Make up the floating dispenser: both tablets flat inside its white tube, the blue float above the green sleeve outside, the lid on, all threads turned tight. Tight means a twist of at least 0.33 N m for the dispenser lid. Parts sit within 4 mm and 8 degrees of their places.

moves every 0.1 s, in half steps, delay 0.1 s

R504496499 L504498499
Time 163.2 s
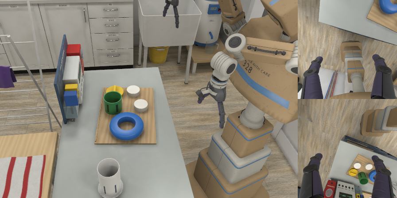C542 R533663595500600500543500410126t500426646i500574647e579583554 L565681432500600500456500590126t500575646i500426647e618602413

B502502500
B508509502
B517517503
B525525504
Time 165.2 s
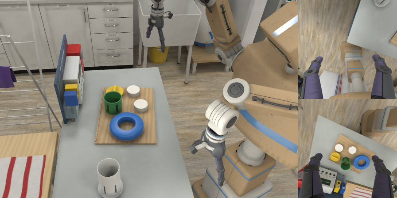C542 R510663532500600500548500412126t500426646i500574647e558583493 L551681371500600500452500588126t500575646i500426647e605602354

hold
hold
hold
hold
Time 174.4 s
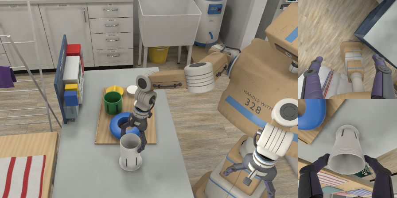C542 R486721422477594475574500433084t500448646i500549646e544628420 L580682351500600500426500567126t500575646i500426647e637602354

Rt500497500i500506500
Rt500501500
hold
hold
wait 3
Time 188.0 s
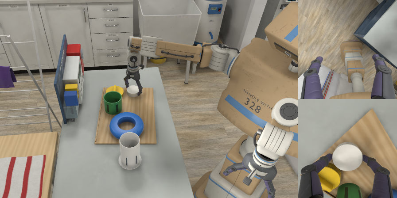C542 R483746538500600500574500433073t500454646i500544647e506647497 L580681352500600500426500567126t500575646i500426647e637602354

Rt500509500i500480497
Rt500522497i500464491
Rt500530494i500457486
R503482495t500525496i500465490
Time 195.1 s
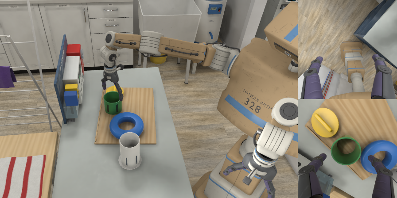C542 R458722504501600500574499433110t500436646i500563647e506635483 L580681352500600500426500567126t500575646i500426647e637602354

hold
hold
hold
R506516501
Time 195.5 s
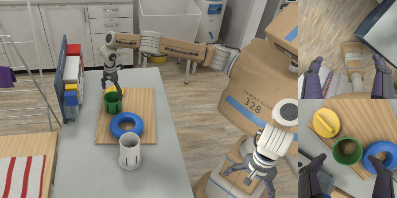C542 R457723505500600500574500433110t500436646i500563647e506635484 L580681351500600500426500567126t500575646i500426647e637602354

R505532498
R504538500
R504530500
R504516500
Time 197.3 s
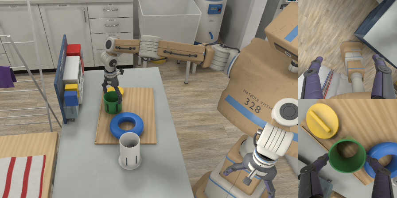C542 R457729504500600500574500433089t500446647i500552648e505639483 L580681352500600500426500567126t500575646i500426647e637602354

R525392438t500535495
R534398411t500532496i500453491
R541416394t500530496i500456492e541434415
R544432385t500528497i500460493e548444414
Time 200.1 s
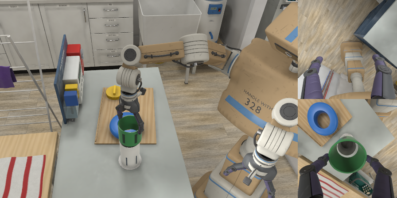C542 R485691423500600500574500433089t500447646i500553647e539610434 L580681352500600500426500567126t500575646i500426647e637602354

R501514503
R501524503
R501526503
R503534502
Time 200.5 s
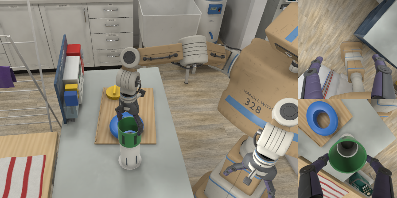C542 R484694423500600500574500433089t500447646i500553647e538611433 L580681352500600500426500567126t500575646i500426647e637602354

R504550500
R504570500
R504580500
R503588502
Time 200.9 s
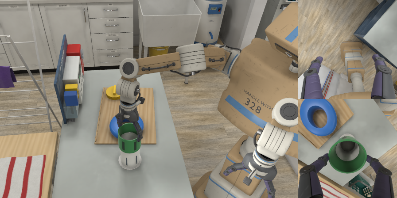C542 R484706423501600500574500433089t500447646i500553647e537618430 L580681352500600500426500567126t500575646i500426647e637602354

R503588502
R504578500
R504564500
R506544501
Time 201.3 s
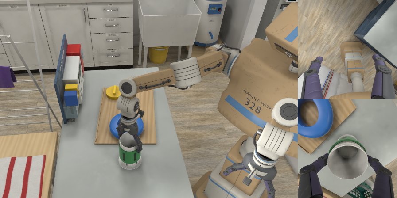C542 R484724423501600500574500433089t500447646i500553647e534629427 L580681352500600500426500567126t500575646i500426647e637602354

R503516502
R504502500
hold
hold
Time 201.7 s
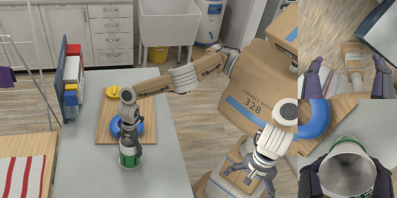C542 R484731423500600500574500433089t500447646i500553647e533633426 L580681352500600500426500567126t500575646i500426647e637602354

Rt500517500i500475499
Rt500500502i500493502
Rt500474495i500523497
Rt500461487i500541488
Rt500464486i500544483
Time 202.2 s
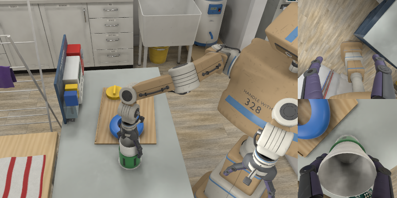C542 R484731423500600500574500433098t500441647i500556648e533633426 L580681352500600500426500567126t500575646i500426647e637602354

Rt500474484i500531483
hold
hold
hold
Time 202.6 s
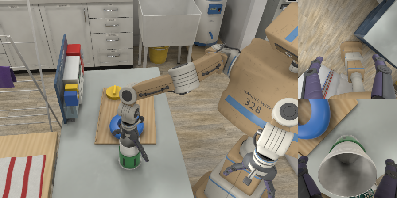C542 R484731423500600500574500433126t500400628i500601630e533633426 L580681352500600500426500567126t500575646i500426647e637602354

R502478513t500499499
R499460531
R494460568
R490470600
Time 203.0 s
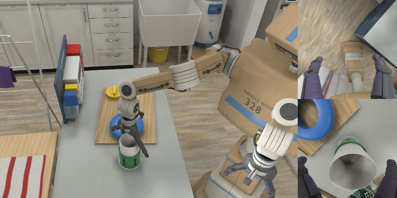C542 R484726427500600500574500433126t500398626i500602629e533631427 L580681351500600500426500567126t500575646i500426647e637602354

R487486618
R486502620
R487522618
R489538606
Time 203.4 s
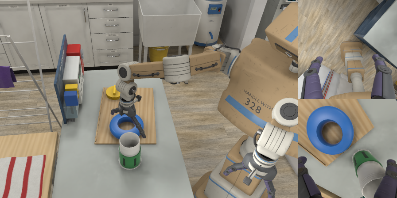C542 R481724449500600500574500433126t500398626i500602629e527629434 L580681352500600500426500567126t500575646i500426647e637602354

R492544587
R494538563
R498522536
R501508514
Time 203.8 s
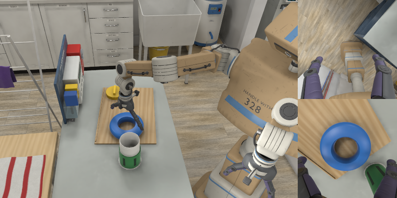C542 R478734468501600500574499433126t500398626i500602629e518636442 L580681352500600500426500567126t500575646i500426647e637602354

hold
R504496500
hold
hold
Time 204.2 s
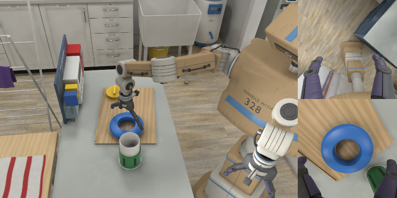C542 R478735469500600500574500433126t500398626i500602629e517637443 L580681351500600500426500567126t500575646i500426647e637602354

hold
hold
R503496499
hold
R503496499
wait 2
R503524499
R503550499
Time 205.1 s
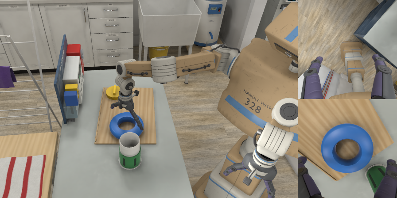C542 R478735469500600500574500433126t500398626i500602629e517637443 L580681352500600500426500567126t500575646i500426647e637602354

R502560501
R502552501
R504530500
hold
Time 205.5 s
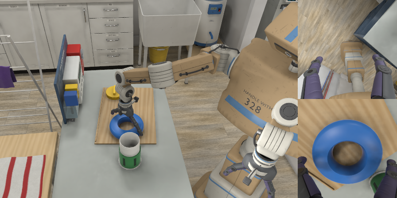C542 R477746469501600500574500433126t500398626i500602629e515645444 L580681352500600500426500567126t500575646i500426647e637602354

hold
hold
Rt500506505i500493504
Rt500512510i500487508
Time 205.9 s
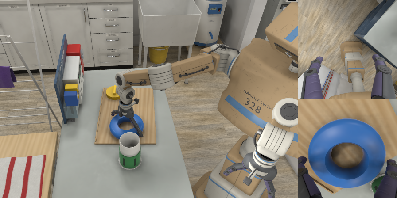C542 R478748469500600500574500433126t500398626i500602629e515646444 L580681352500600500426500567126t500575646i500426647e637602354

Ri500488507
Rt500505504i500494504
Rt500508504i500488507
Rt500519509i500471513
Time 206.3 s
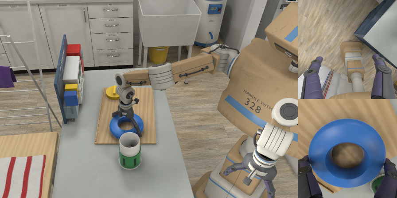C542 R477747469500600500574500433126t500406634i500593634e515646444 L580681352500600500426500567126t500575646i500426647e637602354

R504494500500498500500t500528511i500456515
R504476500500490500500t500527511
R503450499500476500500t500528512i500454514
R503426499500452500500
R505412496500434500500
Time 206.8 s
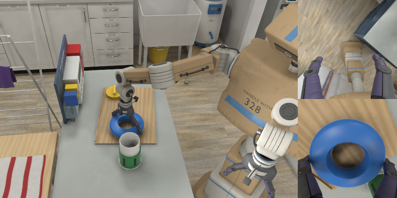C542 R477743469500600500580500439126t500409635i500592635e516643443 L580681352500600500426500567126t500575646i500426647e637602354

R505408491500424500500
R505406487500420500500e517442494
R506410481500422500500e521428500
R507412474500422500500e525430500
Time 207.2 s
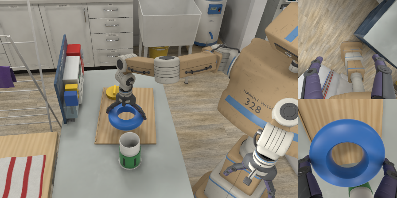C542 R478727467500600500598500481126t500409635i500591636e520633440 L580681352500600500426500567126t500575646i500426647e637602354

R509420459501422498500e530438496
R511432444501422498500e532454488
R514454425500420500500e532474479
R516478417500422500500e530488475
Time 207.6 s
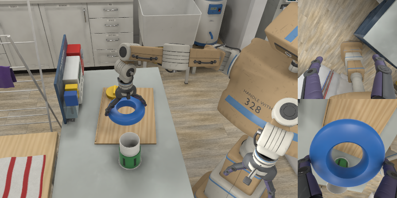C542 R479708458500600500590500544126t500409635i500591636e527620438 L580681352500600500426500567126t500575646i500426647e637602354

R517490411500420500500e527500472
R517496411500422500500e524512470
R517502411500422500500e520510477
R516502413498424499500e513508484
